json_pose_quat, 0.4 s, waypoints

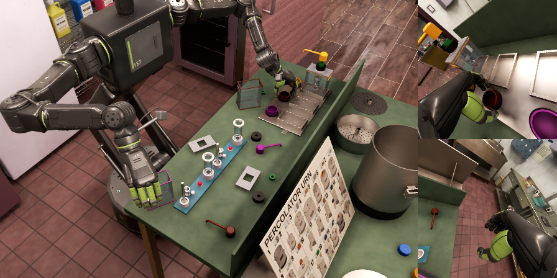R 541 -396 264, 1 0 -100, 93 -37 1, 50, tips 15 14 124, 21 79 125, 4 80 125, -12 80 122, -27 82 109. L 467 440 35, -1 2 -100, -58 -82 -1, 57, tips 15 -11 124, 24 -82 125, 6 -83 125, -10 -40 65, -21 -39 60. Base. Camera 1033 -721 1066, -45 52 -73, 76 65 -1
{"right": {"position": [0.541, -0.396, 0.264], "rotation": [0.002, 0.826, 0.563, 0.002], "gripper": 0.050, "thumb": [0.015, 0.014, 0.124], "index": [0.021, 0.079, 0.125], "middle": [0.004, 0.080, 0.125], "ring": [-0.012, 0.080, 0.122], "little": [-0.027, 0.082, 0.109]}, "left": {"position": [0.467, 0.440, 0.035], "rotation": [0.007, -0.953, 0.302, 0.005], "gripper": 0.057, "thumb": [0.015, -0.011, 0.124], "index": [0.024, -0.082, 0.125], "middle": [0.006, -0.083, 0.125], "ring": [-0.010, -0.040, 0.065], "little": [-0.021, -0.039, 0.060]}, "base": [0.000, 0.000, 0.000]}

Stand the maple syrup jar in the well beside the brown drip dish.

{"right": {"position": [0.541, -0.397, 0.265], "gripper": 0.051, "thumb": [0.015, 0.015, 0.124], "index": [0.021, 0.080, 0.125], "middle": [0.004, 0.079, 0.125], "ring": [-0.012, 0.081, 0.122]}, "left": {"position": [0.466, 0.438, 0.112], "little": [-0.021, -0.039, 0.059]}}
